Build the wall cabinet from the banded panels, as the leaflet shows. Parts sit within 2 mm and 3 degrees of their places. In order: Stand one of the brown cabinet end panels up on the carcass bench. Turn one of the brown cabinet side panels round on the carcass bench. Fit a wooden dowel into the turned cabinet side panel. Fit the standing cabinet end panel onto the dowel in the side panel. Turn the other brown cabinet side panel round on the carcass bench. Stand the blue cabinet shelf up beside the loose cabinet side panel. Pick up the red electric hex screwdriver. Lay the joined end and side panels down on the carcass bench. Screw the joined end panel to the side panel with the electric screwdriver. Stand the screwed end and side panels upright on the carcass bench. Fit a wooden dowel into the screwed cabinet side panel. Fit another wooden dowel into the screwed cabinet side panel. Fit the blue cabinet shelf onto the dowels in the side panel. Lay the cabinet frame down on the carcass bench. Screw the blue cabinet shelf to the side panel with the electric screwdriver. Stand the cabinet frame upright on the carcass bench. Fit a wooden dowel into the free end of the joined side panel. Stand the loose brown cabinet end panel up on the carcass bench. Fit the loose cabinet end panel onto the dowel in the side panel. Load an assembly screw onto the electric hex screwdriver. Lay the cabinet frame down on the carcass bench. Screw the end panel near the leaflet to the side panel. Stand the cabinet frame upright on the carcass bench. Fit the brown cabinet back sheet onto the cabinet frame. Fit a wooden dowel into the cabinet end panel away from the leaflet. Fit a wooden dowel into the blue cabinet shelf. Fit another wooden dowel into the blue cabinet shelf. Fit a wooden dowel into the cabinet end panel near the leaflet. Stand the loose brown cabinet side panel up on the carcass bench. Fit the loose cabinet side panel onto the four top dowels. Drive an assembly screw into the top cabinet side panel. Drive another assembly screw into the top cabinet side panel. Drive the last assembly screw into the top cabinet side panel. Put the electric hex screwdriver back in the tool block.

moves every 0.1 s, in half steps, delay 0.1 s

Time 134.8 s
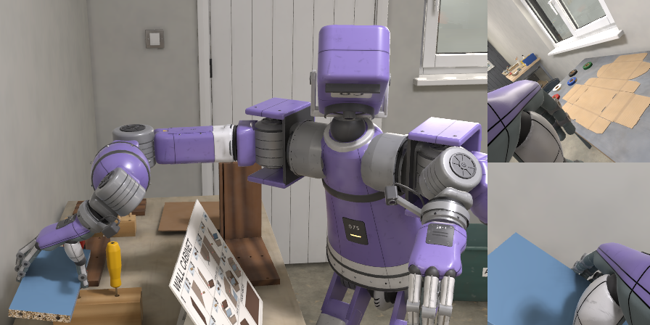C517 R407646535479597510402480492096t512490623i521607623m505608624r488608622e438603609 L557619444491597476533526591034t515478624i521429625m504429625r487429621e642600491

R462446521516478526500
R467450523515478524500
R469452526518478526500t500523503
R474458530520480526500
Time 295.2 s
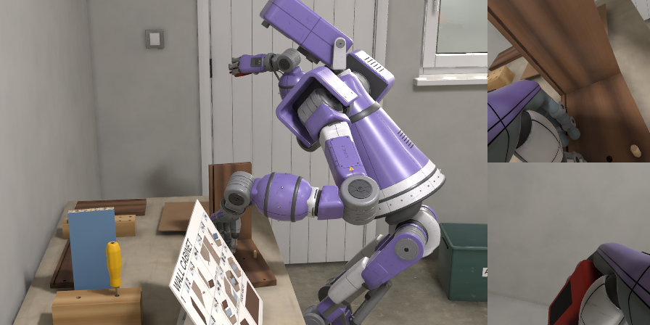C517 R497602855466534588406483470035t503522622i521569625m505575626r486565622e561655826 L489688660504600498550496414015t515469624i524438626m506439625r490460566e568642625

hold
Lt500498500
L500520498
L500506498t500498500
L500488500
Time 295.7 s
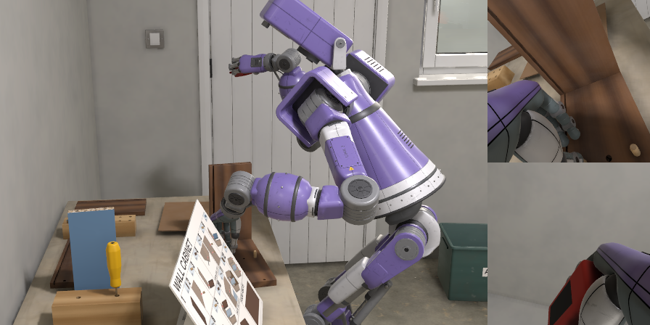C517 R497602855466534588406483470035t503522622i521569625m505575626r486565622e561655826 L489688660504600497550495414015t515468624i524438626m506439625r490460566e568642624

L500466500
L502450500500500502500
L502456500t500501500
L500468500
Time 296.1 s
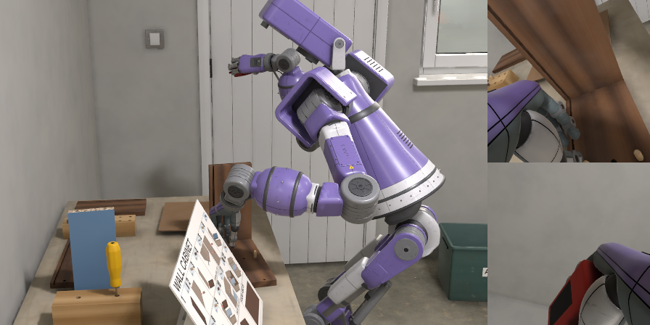C517 R496602854466534588406483470035t503522622i521569625m505575626r486565622e561655827 L489682660504600498550496414013t515467624i524438626m506439625r490460566e568640623

L498484500
hold
hold
hold
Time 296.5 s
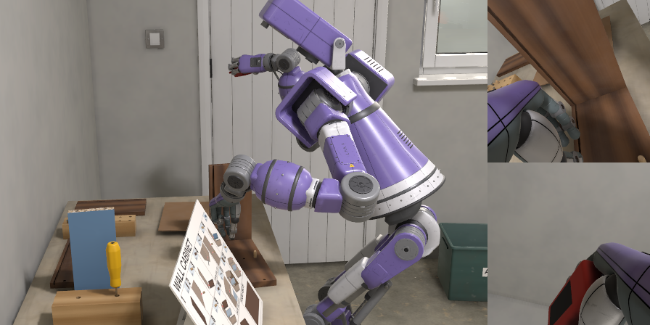C517 R496602854466534588406483470035t503522622i521569625m505575626r486565622e561655826 L489677660504600497550496414014t515468624i524438626m506439625r490460566e567639623

Lt500501500i500498500
Lt499511502i500487502m500493501r500501505
Lt499526502i499471502m500478503r499499525
Lt500537499i498464499m499465501r498473550
Lt501533497i497471497m498465499r498445549
Li498484496m498477497r498437526
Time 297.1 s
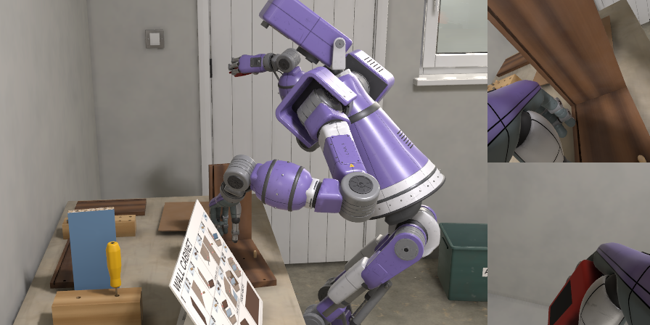C517 R496602854466534588406483470035t503522622i521569625m505575626r486565622e561655826 L489677660504600497550496414063t514492626i523410628m506417628r489458596e567639623

Li499494498r500464505
Lr500482498
hold
L494490497t500495501i500505500m500506500r500504499
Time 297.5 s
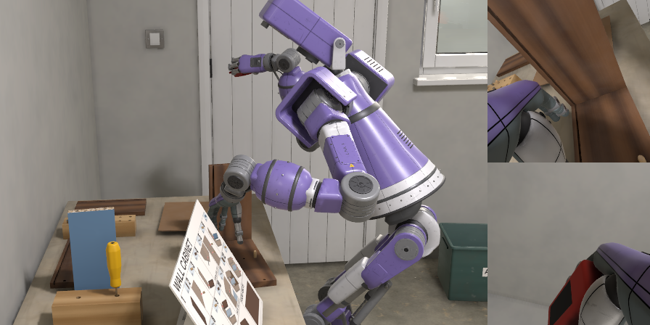C517 R496602854466534588406483470035t503522622i521569625m505575626r486565622e561655826 L489677660504600497550496414096t515512623i521397625m504394625r488398623e567639623

L480472496498504500500t500490501i500510500m500511500r500511499
L462454494498506500500t500487501i500509500m500512500r500510499
L447436490500508500500t500487500i500506498m500512500r500510500
L439424489500510502500t500488500i500508499m500512500r500512500
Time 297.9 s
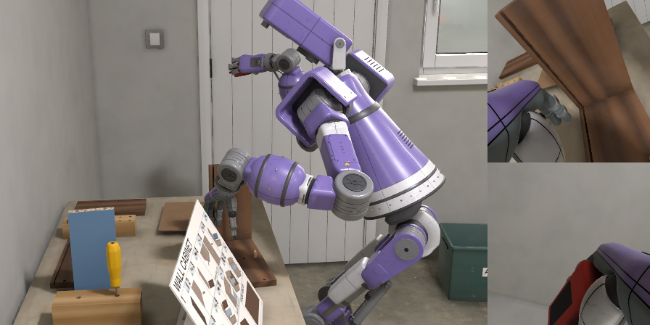C517 R496602854466534588406483470035t503522622i521569625m505575626r486565622e561655826 L484672659504600496548495412081t515502624i521407626m504404625r488405621e561637620

L435418489498512502500t500488500i500511500m500512500r500512500
L433416488498512502500t500489500i500513500m500511500r500511500
L433416488498512502500t500487499i500507500m500503500r500504500
L435418487498512502500t500501500i500501500m500501500
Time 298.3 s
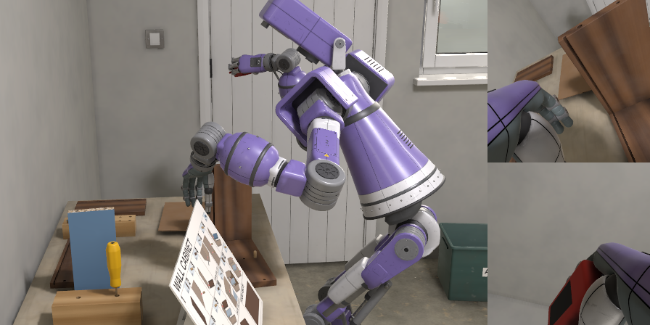C517 R496602854466534588406483470035t503522622i521569625m505575626r486565622e561655826 L470654656502600495540495409053t515487624i521419625m504419625r488419622e542628616

L437422487498510502500t499500500i500501500m500502500r500502500
L449438490498508500500t501485498i500511499m500507499
L462454494498506502500t500499500i500502500m500502500
L480474496
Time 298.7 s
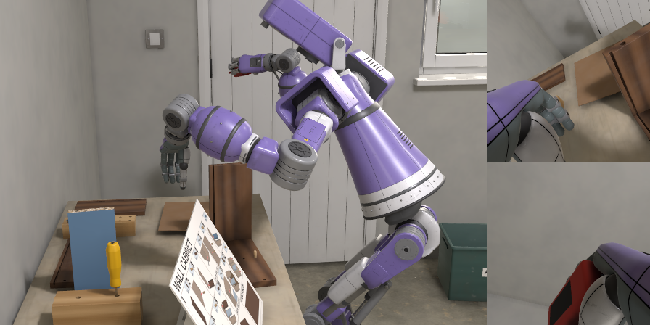C517 R496602854466534588406483470035t503522622i521569625m505575626r486565622e561655826 L456637654501600494533494406042t515480624i521425625m504423625r488422622e526615616

hold
L498498500500500500500
Lt500501500
hold
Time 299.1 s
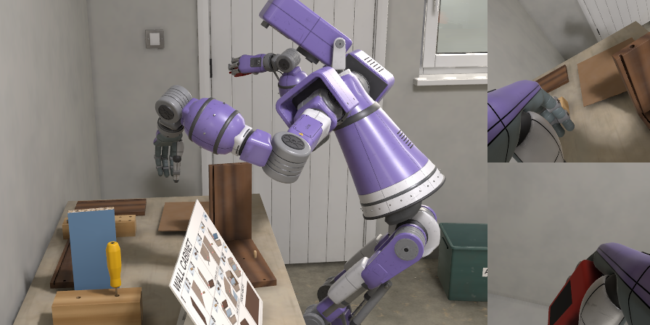C517 R496602854466534588406483470035t503522622i521569625m505575626r486565622e561655826 L454634653501600493532494405045t515483624i521423625m504423625r488422622e523612617

B500501500
B499503500
B498506500
B497510500
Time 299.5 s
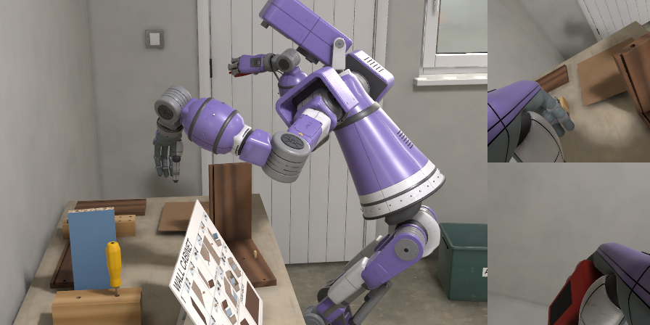C517 R496602854466534588406483470035t503522622i521569625m505575626r486565622e561655826 L454634653501600493532493405045t515483624i521423625m504423625r488422622e523612616

B495513499
B494516499
B493519499
B493522500
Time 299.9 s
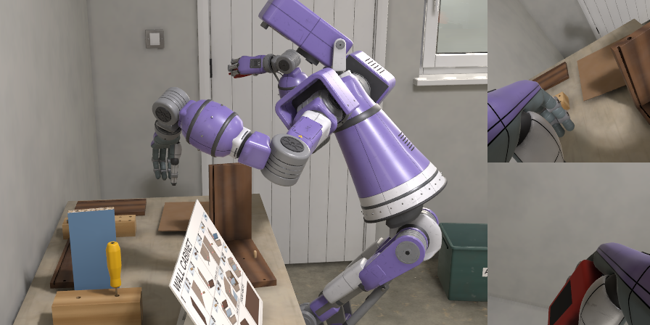C517 R496602847466534588406483470035t503522622i521569625m505575626r486565622e560655820 L453634646501600493532493405045t515483624i521423625m504423625r488422622e522612610

B492525500
B491527499
B490529499
B489531499
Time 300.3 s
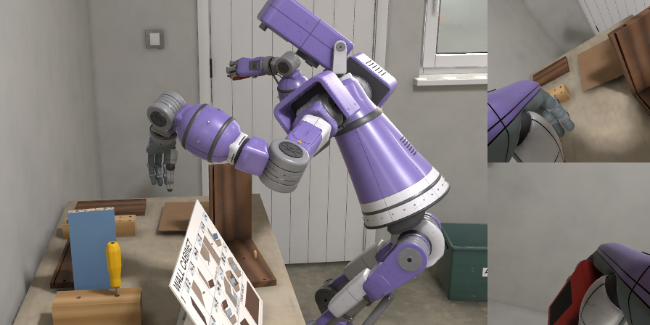C517 R495602836466534588406483471035t503522622i521569625m505575626r486565622e559655809 L452634635501600493531493405045t515483624i521423625m504423625r488422622e521612599

B489533499
B488535499
B487536499
B487537498
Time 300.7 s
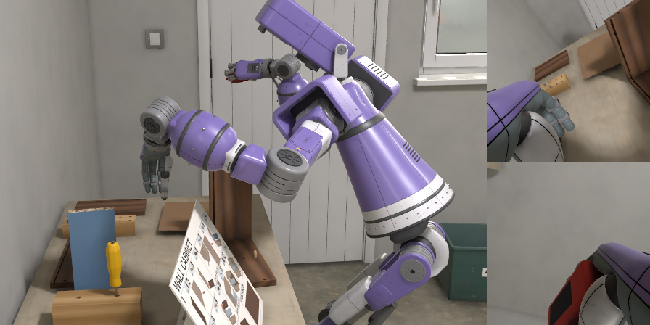C517 R494602820467534588406483471035t503522622i521569625m505575626r486565622e558655794 L450634619501600493531493405045t515483624i521423625m504423625r488422622e519612584

B487537498
B487538499
B487539499
B487539499
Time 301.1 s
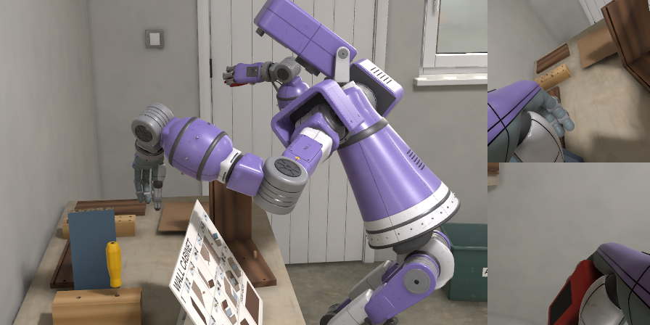C517 R493602803467534588406483471035t503522622i521569625m505575626r486565622e557655776 L448634602501600493531493405045t515483624i521423625m504423625r488422622e517612567

B487537499
B487537499
B488536499
B488536499
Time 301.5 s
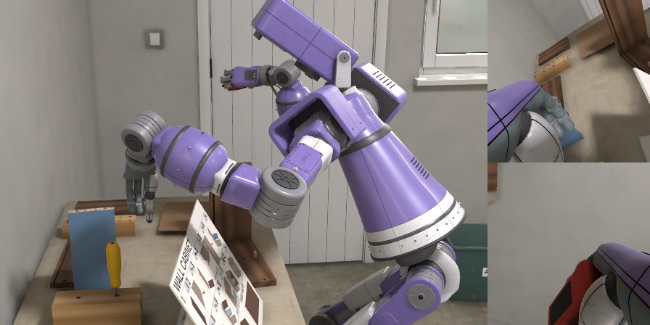C517 R492602786467534588406483472035t503522622i521569625m505575626r486565622e556655759 L446634585501600493530493405045t515483624i521423625m504423625r488422622e515612550

B489533499
B489531499
B490529499
B490528499
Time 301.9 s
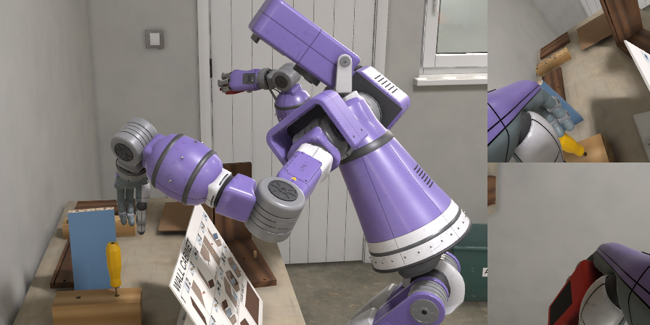C517 R490602771468534588406483472035t503522622i521569625m505575626r486565622e554655743 L444634570501600493530493405045t515483624i521423625m504423625r488422622e513612534

B492525499
B493523499
B493520499
B494517499
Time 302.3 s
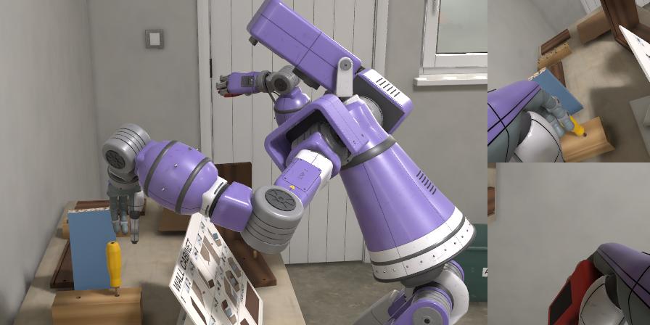C517 R489602759468534589405483472035t503522622i521569625m505575626r486565622e553655731 L442634559501600493530494405045t515483624i521423625m504423625r488422622e511612522

B495514500
B496511500
B497507500
B499504500
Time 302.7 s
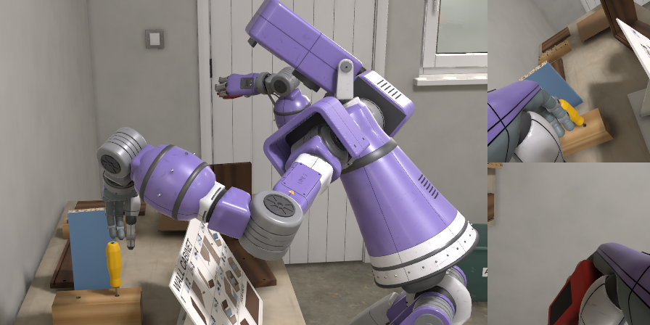C517 R489602753468534589405483472035t503522622i521569625m505575626r486565622e552655724 L442634553501600494530494405045t515483624i521423625m504423625r488422622e510612515

hold
hold
hold
hold
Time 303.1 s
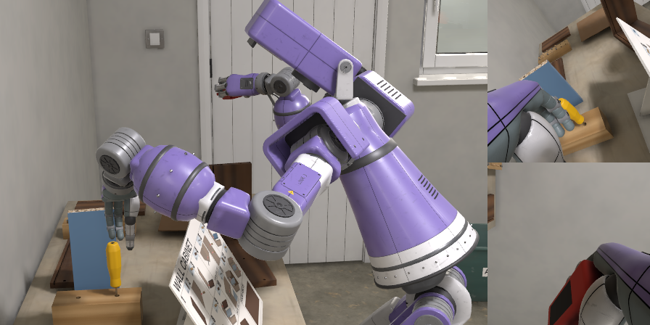C517 R489602753468534589405483472035t503522622i521569625m505575626r486565622e552655723 L441634552501600493530494405045t515483624i521423625m504423625r488422622e510612514

hold
hold
L490498519500502500500
L480494540502504500500
L470492562502506500500
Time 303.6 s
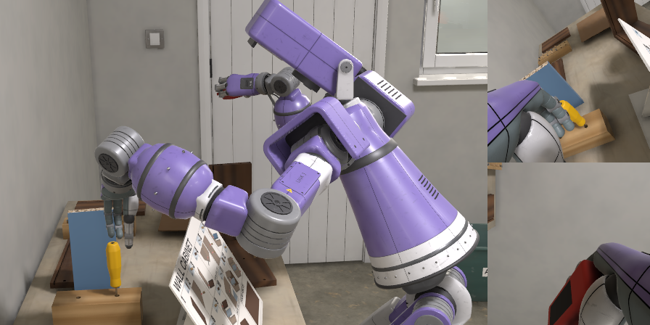C517 R489602753468534589405483472035t503522622i521569625m505575626r486565622e552655723 L440633555500600494529494404045t515483624i521423625m504423625r488422622e509611515

L463490577502506500500
L458488587504508500500
L456488590504508500500
L456488592504508500500
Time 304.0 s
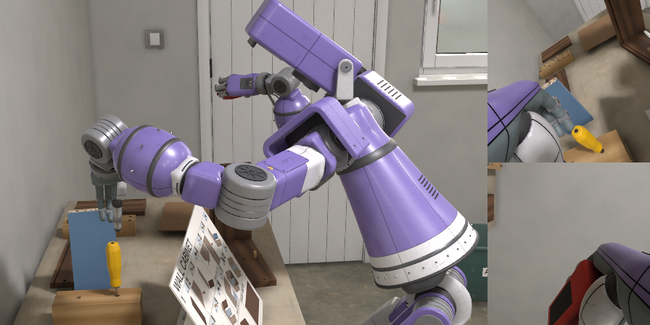C517 R489602753468534589405483472035t503522622i521569625m505575626r486565622e552655723 L432631573501600495524495403045t515483624i521423625m504423625r488423622e500600519

L456490590504508500500
L456488592504508502500
L455488594504508502500e442460565
L456488592504508500500
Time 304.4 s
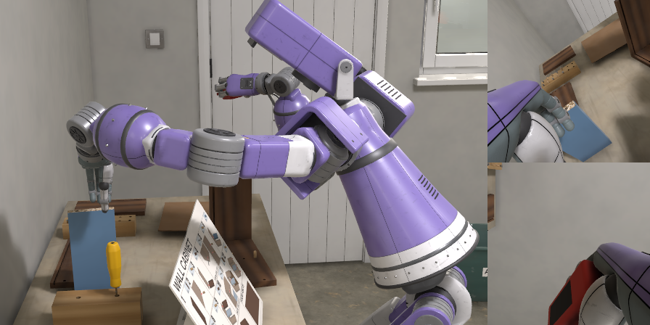C517 R489602753468534589405483472035t503522622i521569625m505575626r486565622e552655723 L422628593500600497518497402045t515483624i521423625m504423625r488423622e487586530

L456492590504508500500
L461508579504506502500
L470524564504504502500
L483534535
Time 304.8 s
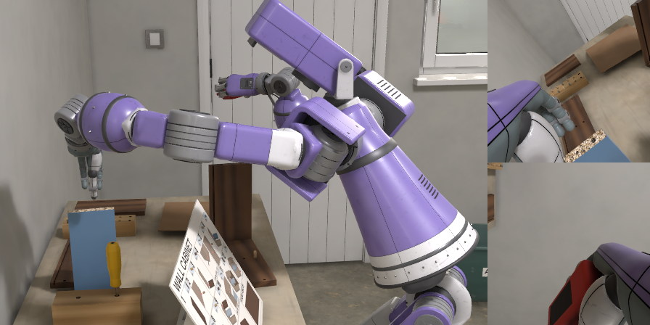C517 R489602753468534589405483472035t503522622i521569625m505575626r486565622e552655723 L413629612500600499512499401045t515483624i521423625m504423625r488423622e475581546

L493534509
L500520500
L502508498
hold
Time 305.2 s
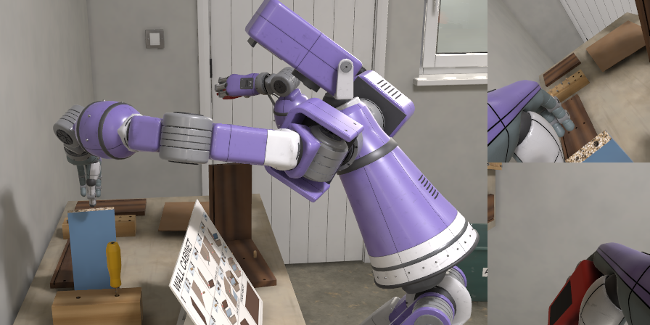C517 R489602753468534589405483472035t503522622i521569625m505575626r486565622e552655723 L411634615500600500512500401045t515483624i521423625m504423625r488423622e472583550

hold
L498516498500502500500t500495500i500505500m500505500r500505500
L498534498
L500544500m500505500r500504500
L500550500t501489498i500506499m500503499
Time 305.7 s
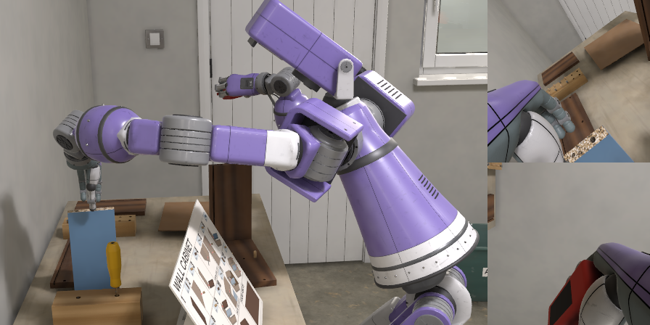C517 R489602753468534589405483472035t503522622i521569625m505575626r486565622e552655723 L411638614500600500511500401038t515480624i521427625m504426625r488426622e472584550

L500550500t500499500i500501500m500501500
L500552498t500493498i500505499m500503499
L500550498t499504501i500498501m500500501
L500548500
